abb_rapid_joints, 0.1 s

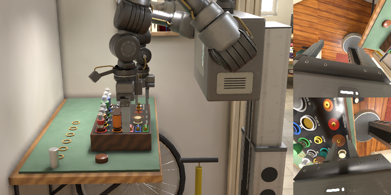R joints 105 28 -116 142 -67 -7 -70, 350 -205 148, 0 1 -100, -100 0 0, 33. L joints 141 -13 137 134 37 18 162, 388 359 273, 0 0 -100, 0 -100 0, 110. Torso joints 803. Base. Camera 336 1381 644, 0 -96 -29, -100 1 -2
T_ROB_R: MoveAbsJ [104.9,28.2,-116.3,141.8,-67.5,-6.7,-70.4], vmax, fine, tool0;
T_ROB_R: g_MoveTo 32.6;
T_ROB_L: MoveAbsJ [140.7,-13.5,136.7,133.6,36.6,18.2,162.1], vmax, fine, tool0;
T_ROB_L: g_MoveTo 110.0;
Set_torso [803.2];
Set_base [0.0,0.0,0.0];

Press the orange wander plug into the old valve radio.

T_ROB_R: MoveAbsJ [105.0,39.3,-119.2,141.3,-68.5,-7.8,-82.1], vmax, fine, tool0;
T_ROB_L: MoveAbsJ [140.5,-13.4,136.7,133.7,36.5,17.9,162.0], vmax, fine, tool0;
Set_torso [804.7];
Set_base [-0.1,0.0,0.0];
